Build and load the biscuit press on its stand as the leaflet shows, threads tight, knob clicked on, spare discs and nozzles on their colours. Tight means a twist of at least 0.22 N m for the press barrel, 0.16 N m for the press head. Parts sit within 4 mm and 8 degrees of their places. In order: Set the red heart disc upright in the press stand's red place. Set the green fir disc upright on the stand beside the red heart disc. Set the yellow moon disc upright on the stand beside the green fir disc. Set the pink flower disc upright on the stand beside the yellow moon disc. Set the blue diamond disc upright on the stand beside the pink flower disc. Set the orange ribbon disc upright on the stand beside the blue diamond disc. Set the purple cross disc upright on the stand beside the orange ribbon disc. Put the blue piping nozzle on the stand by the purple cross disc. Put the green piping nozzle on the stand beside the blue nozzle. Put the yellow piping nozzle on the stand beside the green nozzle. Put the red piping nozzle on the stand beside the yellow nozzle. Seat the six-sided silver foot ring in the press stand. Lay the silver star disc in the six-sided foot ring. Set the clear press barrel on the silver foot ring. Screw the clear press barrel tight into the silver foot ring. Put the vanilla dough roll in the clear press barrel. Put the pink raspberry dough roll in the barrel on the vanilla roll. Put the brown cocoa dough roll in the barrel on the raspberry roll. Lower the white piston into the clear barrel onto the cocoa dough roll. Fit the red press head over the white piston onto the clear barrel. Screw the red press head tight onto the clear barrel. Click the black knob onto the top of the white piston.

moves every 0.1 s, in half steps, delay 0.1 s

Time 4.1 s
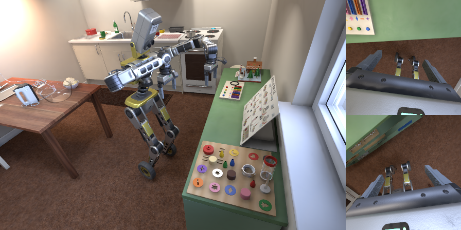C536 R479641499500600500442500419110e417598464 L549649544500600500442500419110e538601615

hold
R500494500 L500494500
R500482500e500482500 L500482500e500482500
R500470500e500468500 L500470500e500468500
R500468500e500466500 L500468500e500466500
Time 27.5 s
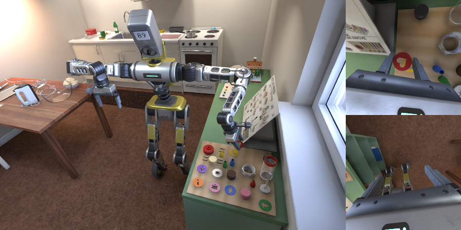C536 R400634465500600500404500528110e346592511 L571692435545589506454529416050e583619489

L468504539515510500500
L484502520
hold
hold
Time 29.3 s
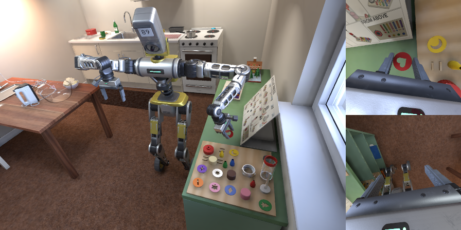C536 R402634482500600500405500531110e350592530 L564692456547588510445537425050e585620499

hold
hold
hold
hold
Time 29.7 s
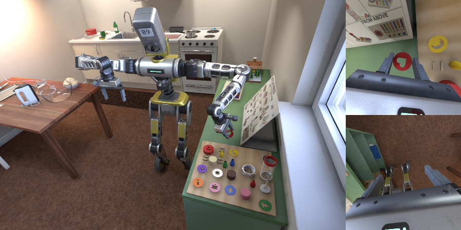C536 R402634483500600500405500532110e350592532 L565692456547588510445538426050e586620500

hold
hold
L506500516504502501500
L513500535508506500500
L525498564516512503500
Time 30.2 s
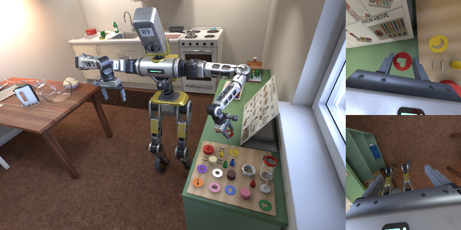C536 R402634483500600500405500532110e350592532 L565692457547588510444538426050e586620501

L533498587522516504500
L537498602526516503500
L538498607528518504500e514492587
L540496605528518504500e511492593
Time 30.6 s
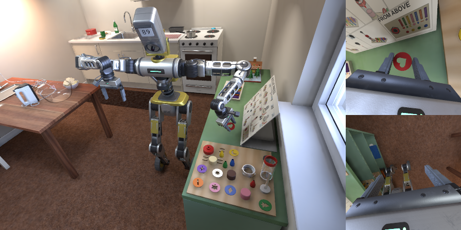C536 R403634483500600500405500532110e350592532 L571692472546587516437545437050e590619515

L540496605528518504500e505486591
L538498605528518504500e500478592
L539498603526518503500e493470588
L536496604527516506500e487464582
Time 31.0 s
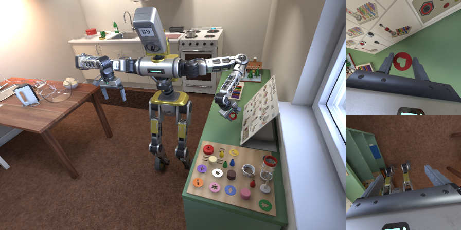C536 R403634483500600500405500532110e350592532 L580691498547583529427555459050e592615535

L536496606529516508500e480458575
L535496608530516511500e476452570
L535496608532516513500e473446559
L533496608532516513500e474426526
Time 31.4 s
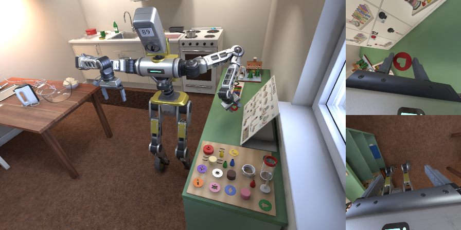C536 R403634483500600500405500532110e350592532 L588691521546579540420557481050e588607552

L533496608532516513500e478410489
L533496608532516513500e482412461
L535494608530516513500e485426444
L533494608529514515500e491444431
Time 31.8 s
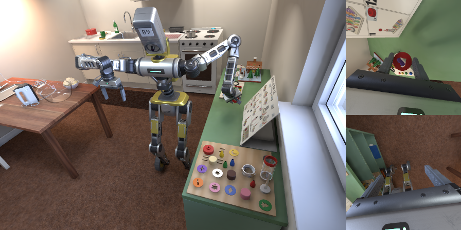C536 R403634483500600500405500532110e350592532 L595690544544573553413550504050e583589552

L533494608531512515500e501466417
L533496609532510518500e508490409
L531494609532508520500e512514408
L531494607530508519500e518536409
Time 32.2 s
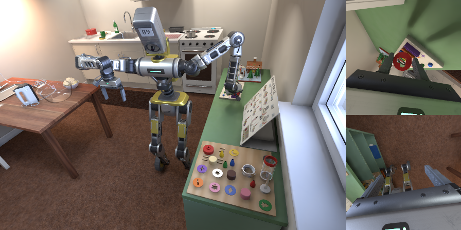C536 R403634483500600500405500532110e350592532 L603689568542564564410536523050e582582535

L531494607530508519500e523560415
L534494606532506520500e523584421
L533494603530506517500e520602431
L526496589527506516500e515602456
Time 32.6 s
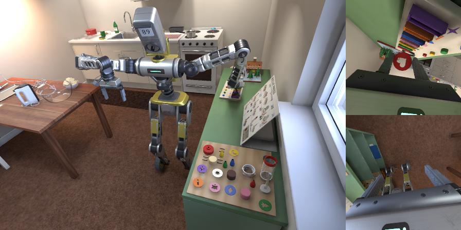C536 R403634483500600500405500532110e350592532 L610687591537554576407516534050e587594517

L521496573521504512500e509588476
L514498546512502508500e504562487
L507500525507502504500
L502502509
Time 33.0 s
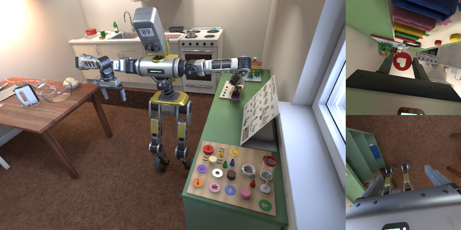C536 R403634483500600500405500532110e350592532 L615686606535545582408502538050e589612510

hold
hold
hold
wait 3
L502508499
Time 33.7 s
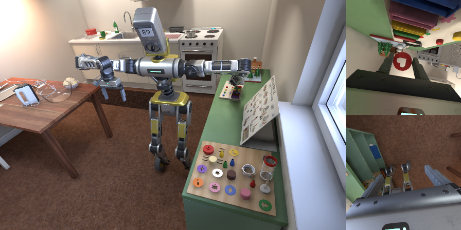C536 R403634483500600500405500532110e350592532 L615686608535544583408500539050e589614510

L506516495
L508526494
L507530496502500501500
L505530497
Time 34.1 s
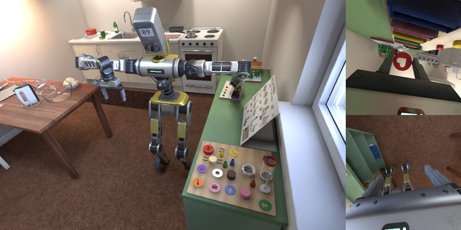C536 R403634483500600500405500532110e350592532 L617691607535544583408500539050e589616510

L501526498
L500524500
L500520500
L500514500
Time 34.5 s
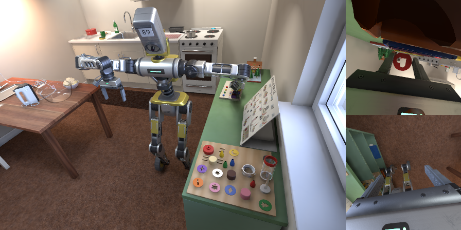C536 R403634483500600500405500532110e350592532 L617696607535543583408500539050e589622510

L500508500
L500506500
hold
hold
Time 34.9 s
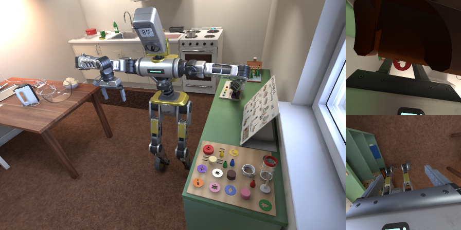C536 R402634483500600500405500532110e350592532 L617697607535543583408500539050e589623510

L500504500500500500510
hold
hold
L499498502
L499494502
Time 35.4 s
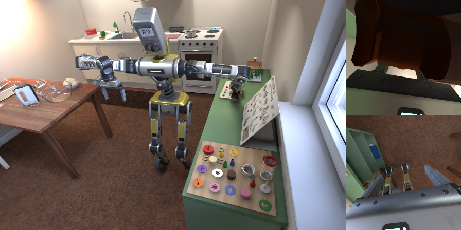C536 R403634483500600500405500532110e350593532 L617698607535543583408500539060e589624510

L500488500
L500472500
L498452499
L496444486494500498500e496440486
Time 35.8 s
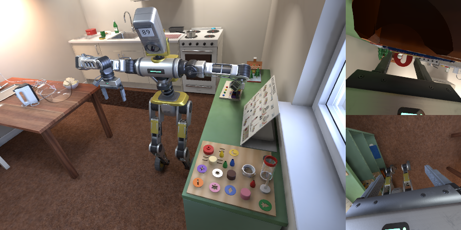C536 R403634483500600500405500532110e350592532 L617695607535543583408500539060e589621510

L490450464487498494500e490422483
L483466437482496491500
L475488416475496486500
L470500404471496485500
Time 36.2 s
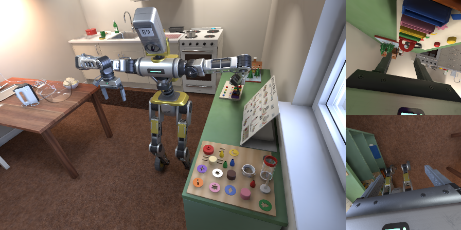C536 R403634483500600500405500532110e350592532 L615685602536547581408505538060e587605507

L469502399469494485500
L469504397467494484500
L469504393465494484500
L469502393467494484500
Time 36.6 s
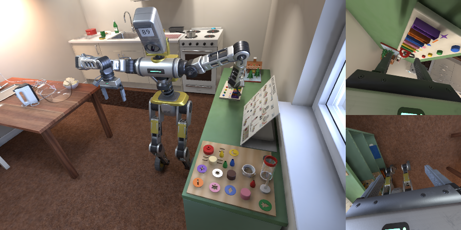C536 R403634483500600500405500532110e350592532 L608685578540561569408525531060e581587507

L468502395467492484500e472446519
L468504395467490486500e475454522
L467502397468488487500e479462521
L469502397470486487500
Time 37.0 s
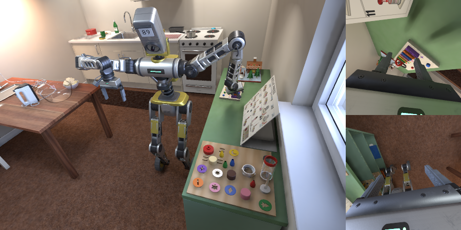C536 R403634483500600500405500532110e350592532 L602685558544570556411540519060e575575510

L469502397468486489500
L467502397468488489500
L467502397468488489500
L468502395468486489500
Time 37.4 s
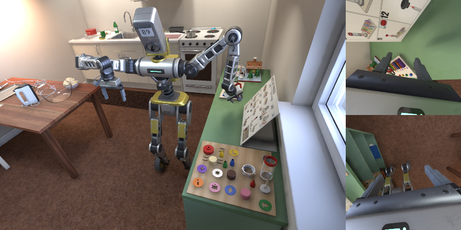C536 R403634483500600500405500532110e350592532 L594685533546578542415552498060e572570514

L469500393467486491500
L469500393467484491500
L468500395469484491500
L467500397471482494500e526536497
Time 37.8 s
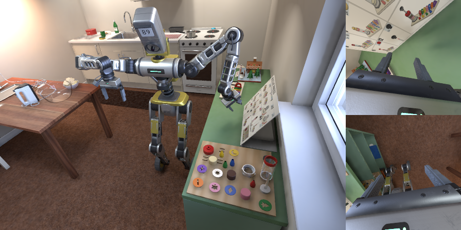C536 R403634483500600500405500532110e350592532 L587685510549583527420555475060e574572515

L467500397470482495500
L468500395468482495500
L468500395468482495500
L467500397468482495500
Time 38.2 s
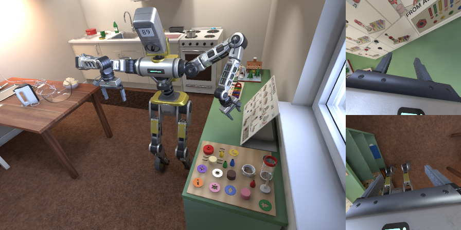C536 R403634483500600500405500532110e350592532 L580685487550585515428551453060e580581513

L470500402471482494500
L476498418476486495500
L483500443484490497500
L491500468490494497500
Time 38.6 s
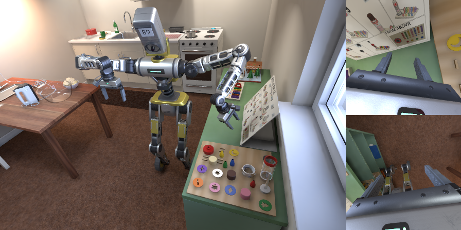C536 R403634483500600500405500532110e350592532 L574685468552585505436542436060e584595507

hold
hold
hold
hold
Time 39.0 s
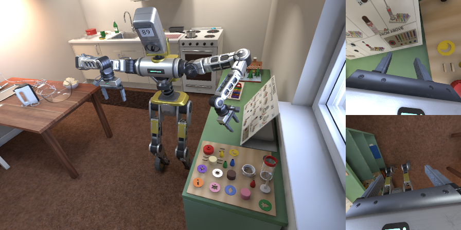C536 R403634483500600500405500532110e350592532 L572684463553585502440539431060e585599505

B501500500
B506500500
B516500500
B528500499
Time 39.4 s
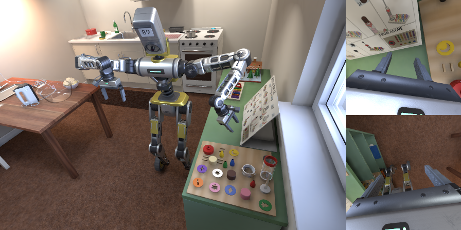C536 R402634482500600500405500532110e350592531 L572684461553585502439539431060e585599505

B539500498
B548500498
B555500499
B561500499
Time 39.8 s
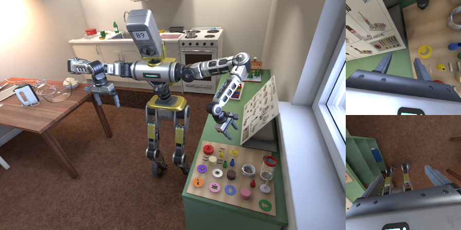C536 R396634465500600500405500532110e345592517 L565684444553585502439539431060e580599489

B565500498
B566500497
B566500498
B563500498
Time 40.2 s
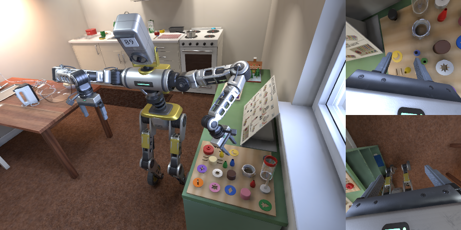C536 R387634439500600500406500533110e336592491 L556685417553585501439539432060e571599463

B559500498
B552500498
B544500499
B535499499
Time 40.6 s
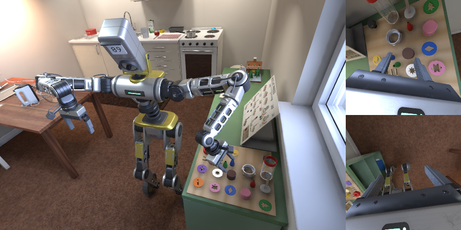C536 R378635416500600500406500533110e328592467 L547685393553585501438540432060e562599438

B524499499
B513500500
hold
hold
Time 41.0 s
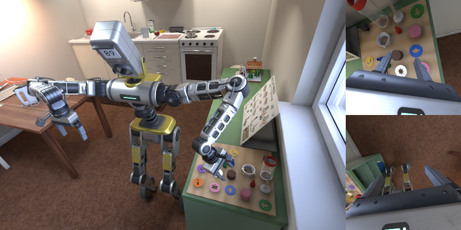C536 R375635407500600500406500533110e324592457 L544685384553585501438540432060e558599427

hold
hold
hold
hold
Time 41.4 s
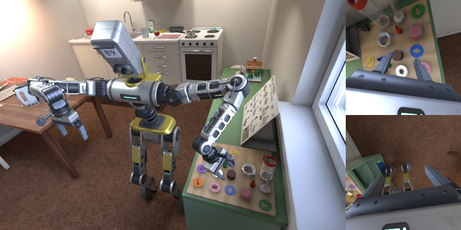C536 R375634408500600500406500533110e324592457 L544685385553585501438539432060e558599427

hold
L510502493496498501500
L524504482492494500500
L543508467485488500500
L560512453479484500500
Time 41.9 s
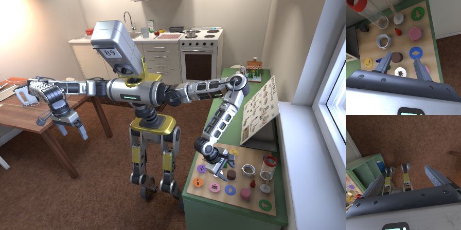C536 R375634408500600500406500533110e324592457 L547685383553585500440537430060e558598427

L571514443475480501500
L576514439472480502500
L578514439472480502500
L578514439473480500500
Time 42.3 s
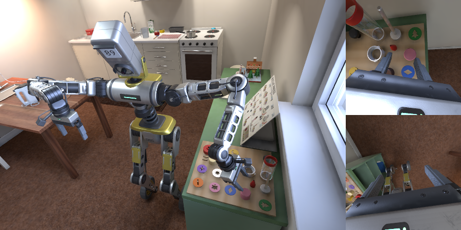C536 R375634408500600500406500533110e324592457 L559688373553585494449526418060e558599428

L572514444475480501500
L565512448477482502500
L552510459481488501500
L536508471485492500500
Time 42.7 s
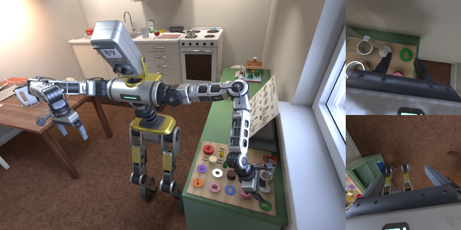C536 R375634408500600500406500533110e324592457 L577691359553583485463507407060e559605427

L520504483492494500500
L509500490
hold
hold
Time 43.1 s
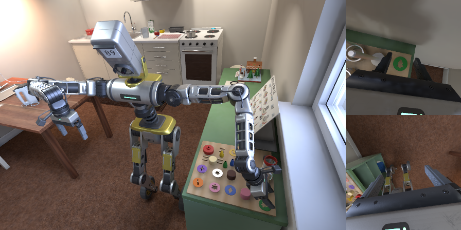C536 R375634408500600500406500533110e324592457 L582692355554582482467500406060e560609426

hold
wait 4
L501500502
hold
hold
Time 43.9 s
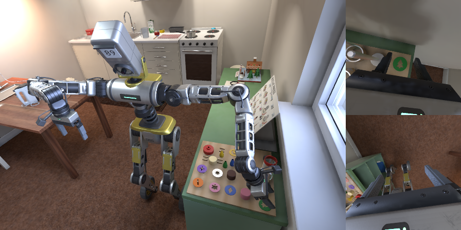C536 R375634408500600500406500533110e324592457 L582692355554582481467500406060e560609426

hold
L499506502
L497516503
L493530502
L493540502498500499500
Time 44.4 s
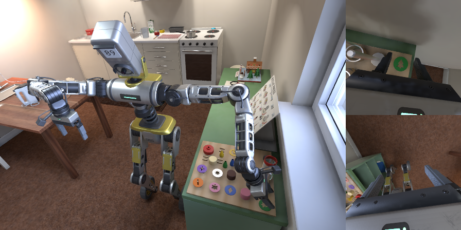C536 R375634408500600500406500533110e324592457 L582693355554582481467500406060e560609426

L495542503
L497540503
L498530501
L500518500
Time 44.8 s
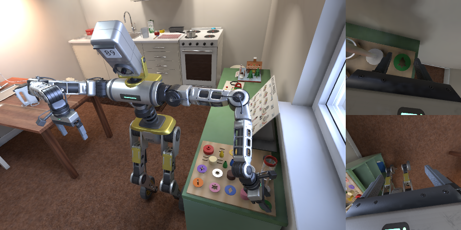C536 R375634408500600500406500533110e324592457 L581701356554582481467500406060e560616425

L501510498
hold
hold
hold
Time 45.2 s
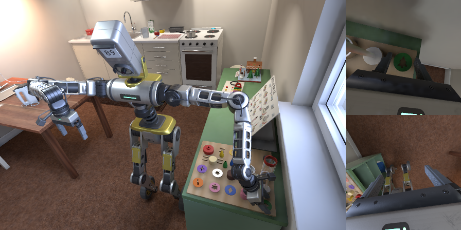C536 R375634408500600500406500533110e324592457 L581704356555582481467500406060e560618425

hold
L498504499499500502497
hold
L498504499499500502497
hold
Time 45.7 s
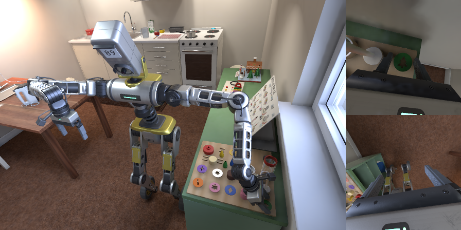C536 R375634408500600500406500533110e324592457 L581704356554582481467500405054e560618425

L499504498500500500497
hold
L498504499499500502497
L500504500
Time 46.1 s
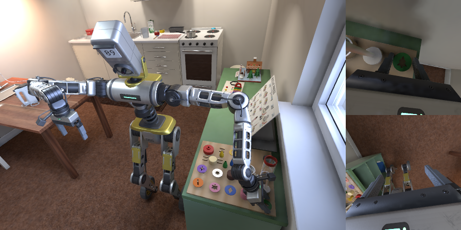C536 R375634408500600500406500533110e324592457 L581704356555582481467500405050e560618424

hold
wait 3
L500498500
L498488501500502500500
L493466504504504499500
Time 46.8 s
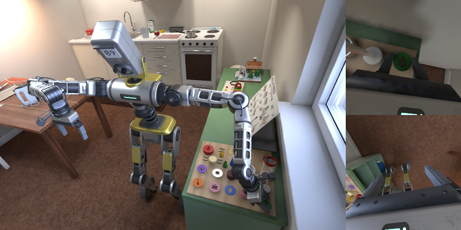C536 R375634408500600500406500533110e324592457 L581704356554582481467500405050e560618425

L485444510509508498500
L473430515515514498500
L462426522521520498500
L459426526524522497500
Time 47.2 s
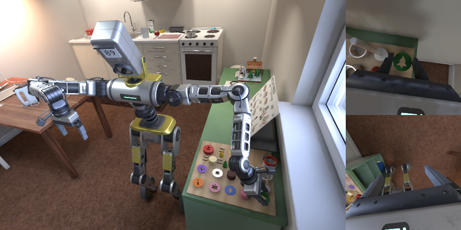C536 R375634408500600500406500533110e324592457 L576691358554583484460508409050e560608426

L457426527526524497500
L457424525526524497500
L457424525526522497500
L457426525526522497500e491462516
